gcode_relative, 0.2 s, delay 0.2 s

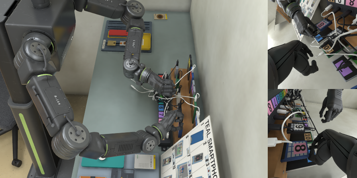R 607 -176 127, 87 27 -42, -1 85 53, 3, tips 11 29 90, 15 51 92, 5 37 59, -9 35 52, -18 33 47. L 568 -57 195, 96 23 -14, -23 97 0, 6, tips 14 -26 90, 15 -53 92, 5 -37 62, -9 -34 55, -18 -32 50. Base. Camera 492 -990 1109, -7 70 -71, 99 11 0

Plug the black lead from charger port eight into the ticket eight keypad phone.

T1 G91 G1 X-0.6 Y-0.2 Z0.2 A-0.5 B-0.1 C-0.5 S12.0
T1 M100 (thumb) 0.8 -0.9 -0.7
T1 M100 (index) 0.1 -1.5 0.5
T1 M100 (middle) -0.5 -0.1 1.5
T1 M100 (little) 0.0 -0.2 1.0
T2 G91 G1 X0.0 Y0.0 Z0.0 A0.0 B0.0 C0.0 S5.9
